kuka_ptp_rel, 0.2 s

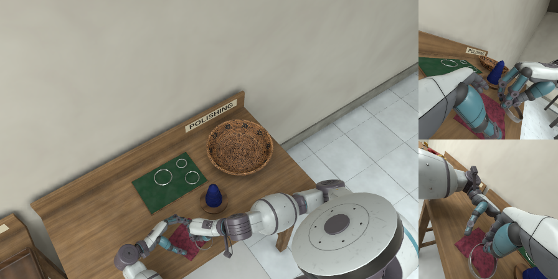R joints 53 27 -66 126 6 -73 47, 536 125 69, 22 14 -97, 82 51 26, 0, tips 20 48 154, 30 63 155, 5 62 154. L joints 32 23 -2 92 92 -91 -12, 576 157 46, -52 -66 -53, -74 67 -11, 104, tips 22 4 153, 30 -120 155, 6 -121 155. Torso joints 504. Base. Camera -5 421 1619, 46 -34 -82, -63 -78 -4

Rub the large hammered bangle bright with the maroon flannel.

R: PTP_REL {A1 0.92, A2 1.22, A3 -0.03, A4 -0.27, A5 2.82, A6 2.87, A7 -2.09}
L: PTP_REL {A1 -2.36, A2 -0.98, A3 0.46, A4 2.28, A5 -1.80, A6 3.11, A7 1.19}
L: GRIP(104.3)
